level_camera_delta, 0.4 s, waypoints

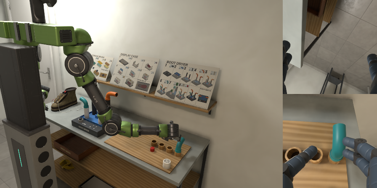R 248 750 1191, 48 64 60, 84 -16 -52, 43, tips 0 -30 145, 12 30 147, -12 29 147. L -808 772 1515, -21 90 38, -35 29 -89, 126, tips 0 75 145, 12 -74 147, -12 -74 147. Base. Camera 1700, 1 35 94, 100 -4 0

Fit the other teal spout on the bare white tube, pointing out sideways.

R515513474502510516499t500500500i500500500m500500500 L500500500 B500500500
